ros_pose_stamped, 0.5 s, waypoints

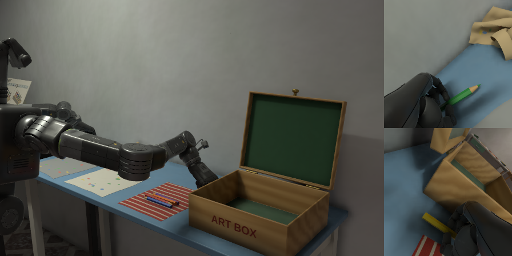R 415 -627 10, 1 0 -100, -18 -98 0, 2, tips 18 34 106, 18 57 107, 7 45 65, -10 42 57, -22 41 52. L 635 181 35, 0 0 -100, -97 26 -1, 2, tips 18 -33 107, 19 -56 108, 6 -44 64, -10 -42 57, -22 -41 52. Base. Camera -765 -1268 615, 83 50 -25, 51 -86 -1
right_pose: {position: {x: 0.4153, y: -0.6267, z: 0.0105}, orientation: {x: 0.996, y: -0.089, z: 0.003, w: 0.001}}
right_gripper: {position: 0.0022}
right_thumb: {thumb_x: 0.0177, thumb_y: 0.0338, thumb_z: 0.1059}
right_index: {index_x: 0.0185, index_y: 0.0575, index_z: 0.1075}
right_middle: {middle_x: 0.0067, middle_y: 0.0447, middle_z: 0.0646}
right_ring: {ring_x: -0.0098, ring_y: 0.0416, ring_z: 0.0574}
right_little: {little_x: -0.0219, little_y: 0.0415, little_z: 0.0525}
left_pose: {position: {x: 0.6351, y: 0.1810, z: 0.0346}, orientation: {x: -0.609, y: 0.793, z: -0.003, w: 0.001}}
left_gripper: {position: 0.0017}
left_thumb: {thumb_x: 0.0181, thumb_y: -0.0335, thumb_z: 0.1069}
left_index: {index_x: 0.0191, index_y: -0.0560, index_z: 0.1077}
left_middle: {middle_x: 0.0062, middle_y: -0.0443, middle_z: 0.0645}
left_ring: {ring_x: -0.0103, ring_y: -0.0423, ring_z: 0.0572}
left_little: {little_x: -0.0217, little_y: -0.0410, little_z: 0.0524}
base: {forward: 0.0000, left: 0.0000, turn_left: 0.000}

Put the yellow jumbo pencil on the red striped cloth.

right_pose: {position: {x: 0.4092, y: -0.6083, z: 0.0578}, orientation: {x: 1.000, y: -0.014, z: 0.002, w: 0.000}}
right_gripper: {position: 0.0000}
right_thumb: {thumb_x: 0.0178, thumb_y: 0.0361, thumb_z: 0.1048}
right_index: {index_x: 0.0195, index_y: 0.0551, index_z: 0.1060}
right_middle: {middle_x: 0.0067, middle_y: 0.0448, middle_z: 0.0647}
right_ring: {ring_x: -0.0098, ring_y: 0.0417, ring_z: 0.0571}
right_little: {little_x: -0.0213, little_y: 0.0406, little_z: 0.0532}
left_pose: {position: {x: 0.6353, y: 0.1810, z: 0.0344}, orientation: {x: -0.609, y: 0.793, z: -0.003, w: 0.001}}
left_gripper: {position: 0.0000}
left_thumb: {thumb_x: 0.0178, thumb_y: -0.0375, thumb_z: 0.1047}
left_index: {index_x: 0.0199, index_y: -0.0514, index_z: 0.1049}
left_middle: {middle_x: 0.0062, middle_y: -0.0444, middle_z: 0.0645}
left_ring: {ring_x: -0.0105, ring_y: -0.0417, ring_z: 0.0578}
left_little: {little_x: -0.0211, little_y: -0.0402, little_z: 0.0531}
